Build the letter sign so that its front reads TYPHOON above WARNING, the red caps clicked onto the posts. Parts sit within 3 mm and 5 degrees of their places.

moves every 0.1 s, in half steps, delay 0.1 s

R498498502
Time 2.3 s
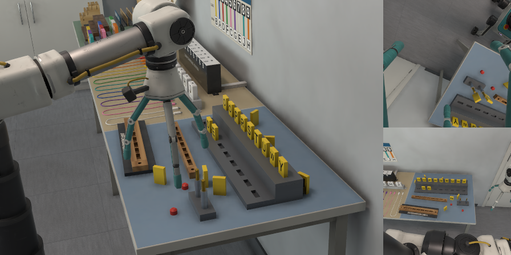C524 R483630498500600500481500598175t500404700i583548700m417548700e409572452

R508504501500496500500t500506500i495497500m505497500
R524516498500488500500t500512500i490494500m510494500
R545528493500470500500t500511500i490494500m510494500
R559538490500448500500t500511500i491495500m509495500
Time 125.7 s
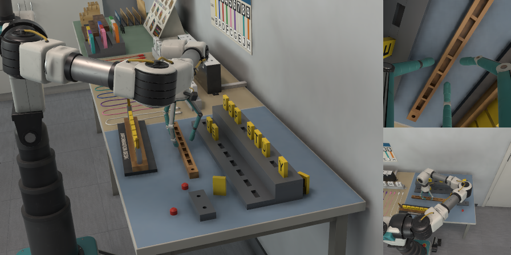C524 R482692648499600500402499481056t500465700i530517699m470517700e473610561

hold
R498510502
R498522500500500498500
R498532500
R498532502
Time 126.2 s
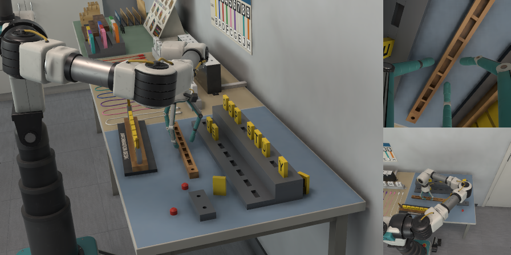C524 R482694648500600500402500481056t500465700i530517699m470517700e472612561

R498528502
R498520502
hold
hold
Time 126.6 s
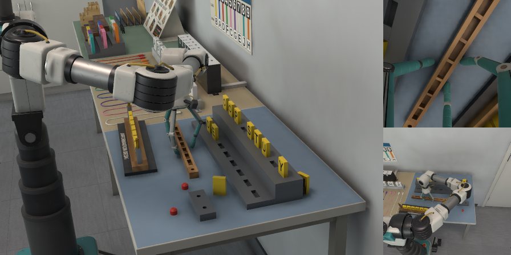C524 R482698648500600500402500481056t500465700i530517699m470517700e472613561

hold
hold
Rt500505501i494496500m507496500
hold
Rt500506501i494497501m507496500
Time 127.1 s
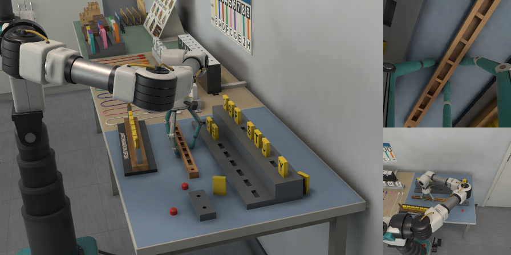C524 R482699648500600500402500481048t500468700i527515699m474515700e472614561

Rt500507500i496498500
Rt500508500
Rt500508499
Rt500510498i498498499m501498499
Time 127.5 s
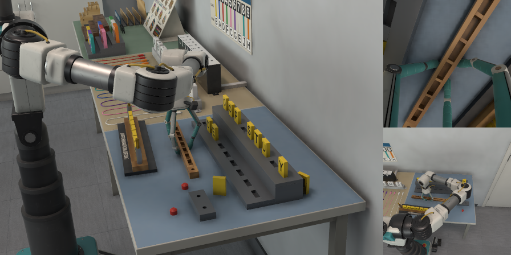C524 R482699648500600500402500481038t500475701i522514700m478513700e472614561

Rt500511498i497497500m502497499
Rt500512497i497494499m502495498
Ri496492499m502492498
Rt500512497i496489498m503490498
Ri495488498m504489499
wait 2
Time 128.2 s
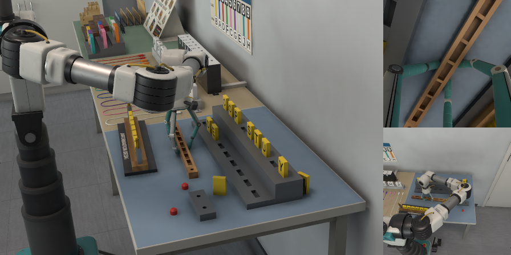C524 R482699648500600500402500481036t500478701i521514700m479514700e472614561

R492480503
R483460504
R462436509
R440420514
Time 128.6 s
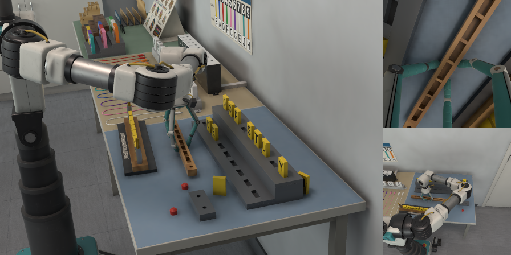C524 R481695648500600500402500481036t500477701i521513700m479513700e472613561

R415408521e511460511
R396400525
R385398529500502500500
R379402529
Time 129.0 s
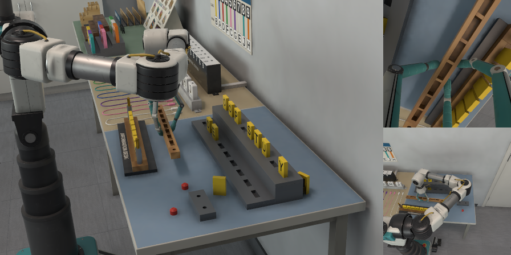C524 R467681652501600500402501481036t500477701i521513700m479513700e474607563

R385416527
R396432525
R415456519
R433478515
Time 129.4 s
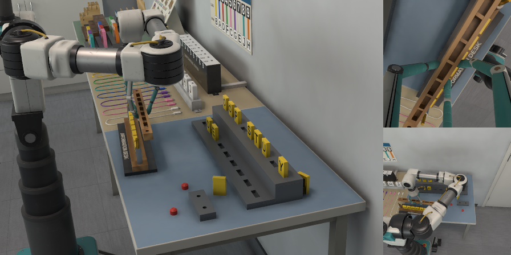C524 R449668656501600501402501482036t500477701i521513700m479513700e477601572

R456498510
R475508507
R490510503500500502500
hold
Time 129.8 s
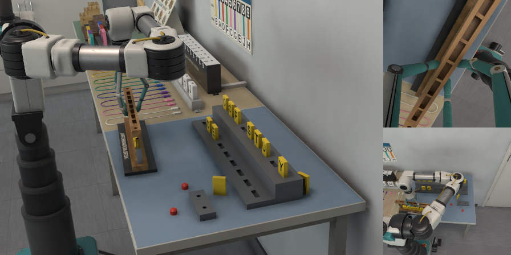C524 R442667658500600500402501482036t500477701i521513700m479513700e479600578

hold
R498498502
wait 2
R498500502
R498504502500500498500
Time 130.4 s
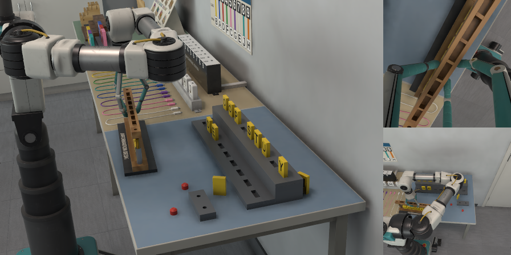C524 R442668658500600500402500482036t500477701i521513700m479513700e479601577

R498508502
R498510502
R498512502
R498512502
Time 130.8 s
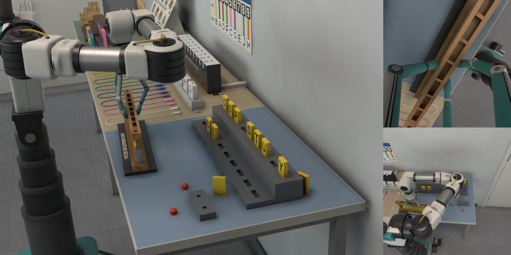C524 R442669658500600500402500482036t500477701i521513700m479513700e479601578

R498512502
R498512502
R496512501e499500492
R496512501e499500492
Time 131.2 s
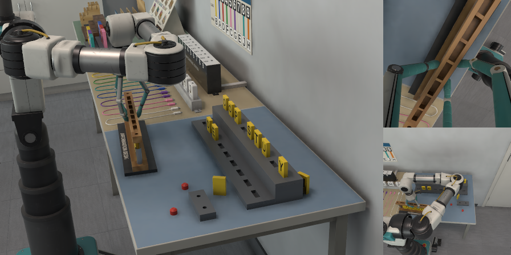C524 R442672658500600500402501482036t500477701i521513700m479513700e479603578

R498510502e497502496
R498510502
R498510502
R498512502
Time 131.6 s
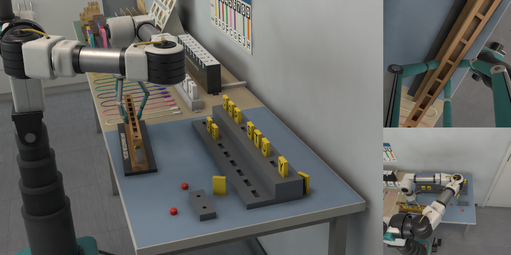C524 R442674658500600500402501482036t500477701i521513700m479513700e479604577

R498512502
R498512502
R498512502
R498512502
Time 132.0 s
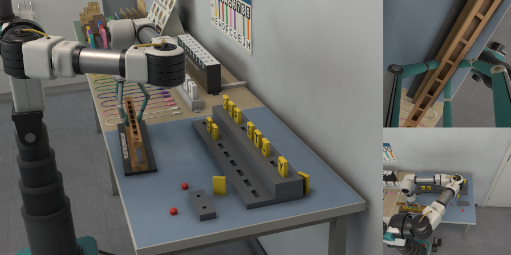C524 R442676658500600500402501482036t500477701i521513700m479513700e479605577

R498508502
R496504501
hold
hold
Rt500504499i500499500m500499500
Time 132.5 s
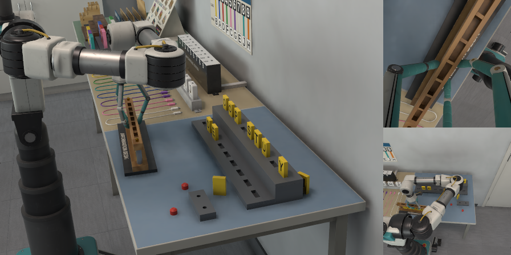C524 R442678658501600500402501482036t500477701i521513700m479513700e478606577

R498498502t500501500i500501500m500501500
Rt500499500i501500500m499500500
Rt500499500i502500500m498500500
Rt500498500i502500500m497500500
Rt500498500i503501500m497501500
Rt500491499i507503500m493503500
R498492500t500490498i508504499m492504499
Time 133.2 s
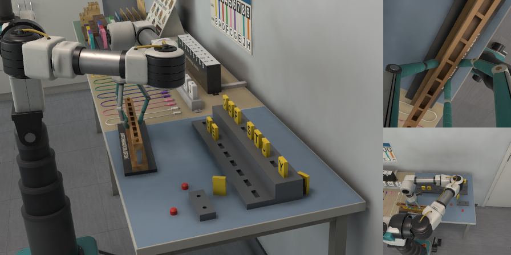C524 R442678658501600500402501482044t500473701i525515700m475515700e478606577

R498474500t500494498i505502499m495502499
R498452500i501500500m499500500
R503436492t500501500i499499500m501499500
R511434481
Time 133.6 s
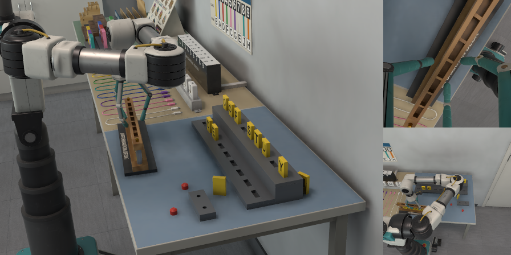C524 R442675658501600501402501482058t500465699i531518699m469518699e479604577

R526448459
R539468436
R554492412
R564512393
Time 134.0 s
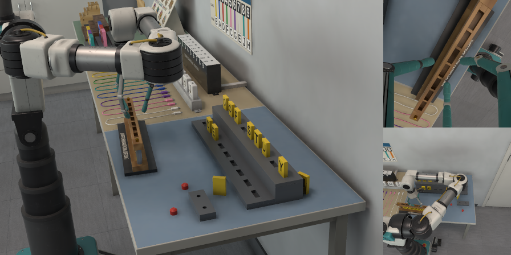C524 R447666650501600501402501482056t500465699i530517699m470517699e475599564

R572526380498500500500e422510342
R577532375e411508351
R579534371e401506360
R580536369e396508373
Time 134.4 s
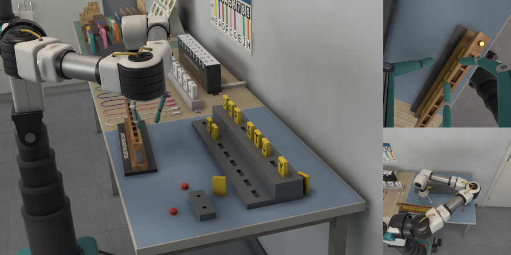C524 R459670631500600501402500482056t500465699i530517699m470517699e461601539

R580536369e396508389
R580534369498500500500e401502406
R577536375
R574536381
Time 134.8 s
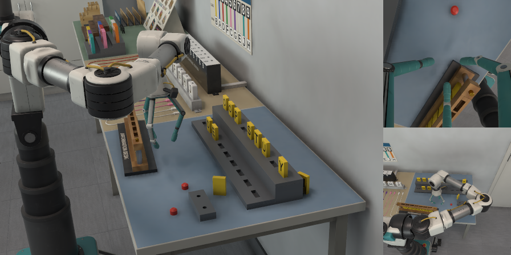C524 R471675612500600500402500482056t500465699i530517699m470517699e449602526

R562544397
R549550416
R536556442
R523554463
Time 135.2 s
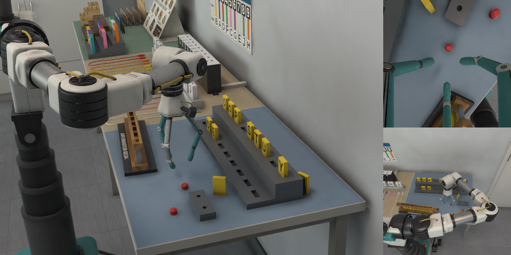C524 R482683594499600500402499482056t500465699i530517699m470517699e437602518

R513544481
R503530492
R500516498
hold
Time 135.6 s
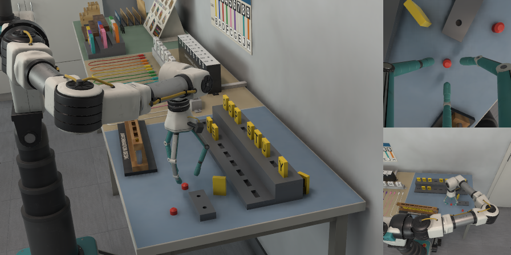C524 R485691588500600500402500482056t500465699i530517699m470517699e436604517

hold
hold
hold
R496510501
R496522501
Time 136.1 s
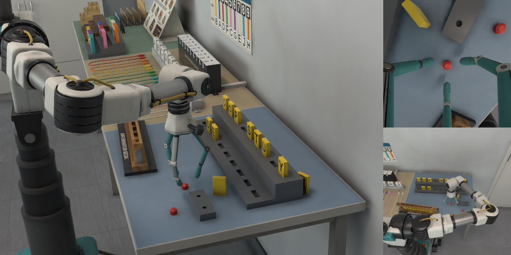C524 R486692588500600500402500482056t500465699i530517699m470517699e436604517

R496530501
R498530502
R498524502
R498518502
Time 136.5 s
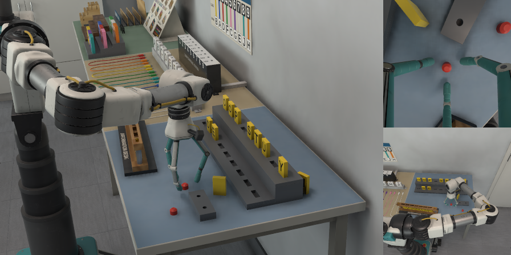C524 R485696588500600500402500482056t500465699i530517699m470517699e436605517

hold
hold
hold
hold
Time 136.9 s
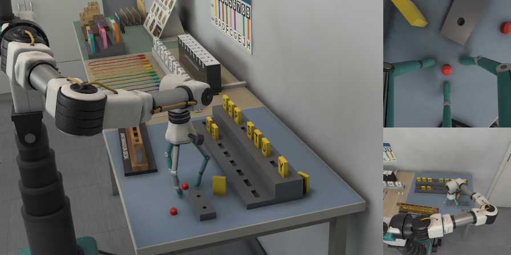C524 R485699588500600500402500482056t500465699i530517699m470517699e436606517

Rt500513501i487493501m513493501
hold
Rt500514500i486492500m514492500
Rt500510499i490494499m510494499
Ri494496499m507496499
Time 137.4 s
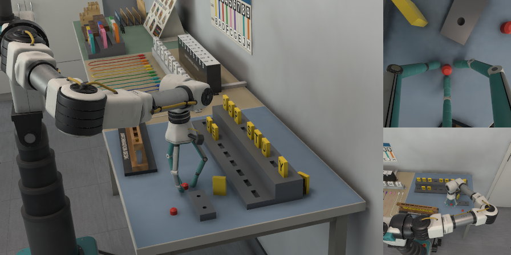C524 R485699588500600500402500482027t500480700i517510700m483510700e436606517

hold
Rt500505499i497498499m503498499
Rt500507499m504497498
Rt500508499i495497498m505497498
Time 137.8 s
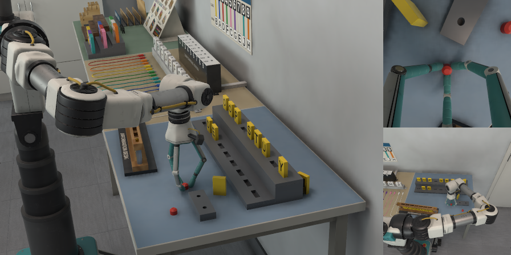C524 R485699588500600500402500482017t500485700i513507700m488507700e436606517

Rt500509499i494495498m506496498
Rt500508498i494494497m507494497
Rt500508497i493492497m508493497
hold
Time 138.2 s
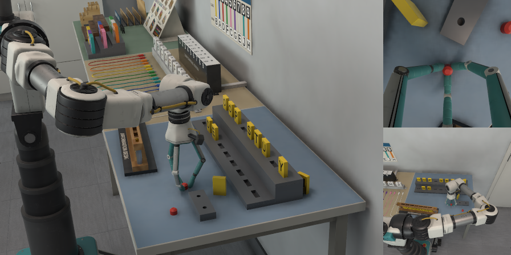C524 R485699588500600500402500482015t500487701i512508700m488508700e436606517

hold
R495478505
R492460513
R484442532500498500500
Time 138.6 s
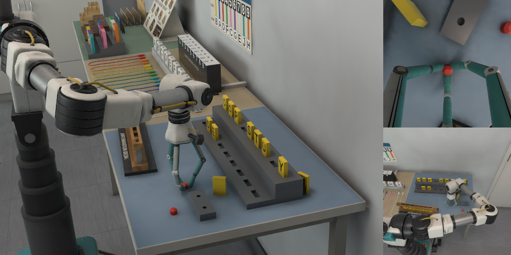C524 R485698588500600500402500482015t500487700i513507700m488508700e436606517

R473436555500494500500
R461438584500484500500e540492530
R449442608500474500500e560492546
R441448623500466500500e575496562
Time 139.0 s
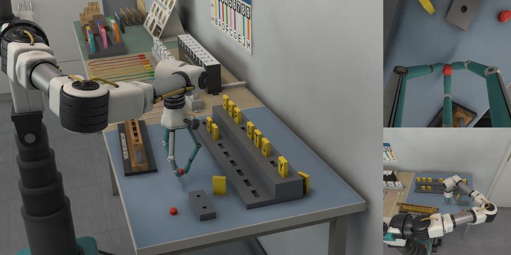C524 R482689596500600500402500479015t500487700i513507700m488508700e439605519

R438456631500462502500e583498573
R438462635500460502500
R436466637500458500500
R436466637500456500500
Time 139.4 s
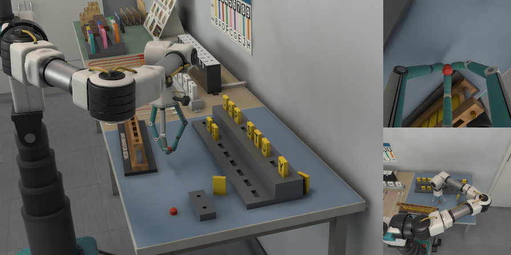C524 R473682617500600500409500460015t500487700i513507700m488508700e454604531

R436466637502456500500
R434466637502458500500e576494627
R434468637502458500500e569490636
R434468635500458500500e561486647
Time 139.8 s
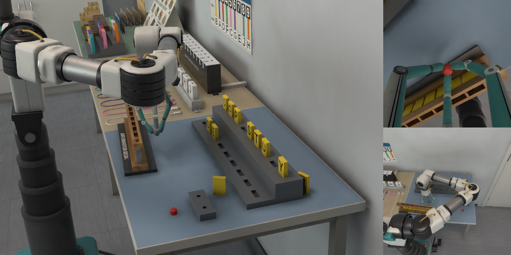C524 R463676639500600500421500438015t500487700i513507700m488508700e469604552

R436468635500458502500
R436468635500458500500
R436468637502456500500
R434468637502456500500
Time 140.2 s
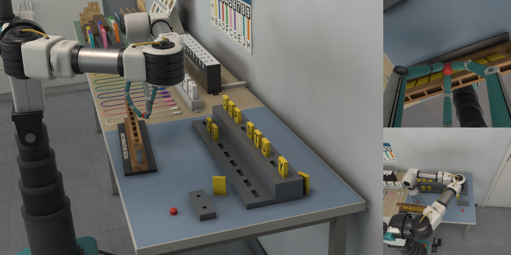C524 R452671665500600500441499419015t500487700i513507700m488508700e480602585

R436470637502458500500
R436474633500466500500
R439482627500472500500
R448492604
